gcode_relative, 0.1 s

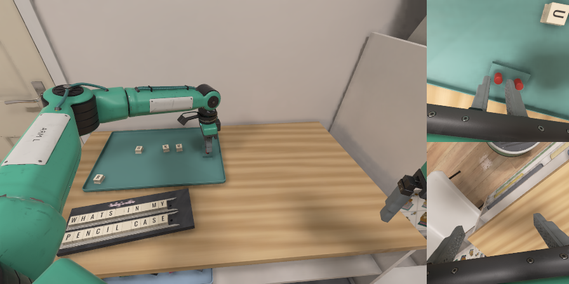R 454 -212 231, 0 0 -100, 0 100 0, 110. L 692 319 47, 0 0 -100, 80 61 0, 24. Base. Head 25 38. Camera 134 37 554, 72 33 -61, 42 -91 0

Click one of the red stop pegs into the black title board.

T2 G91 G1 X-0.2 Y0.0 Z-2.8
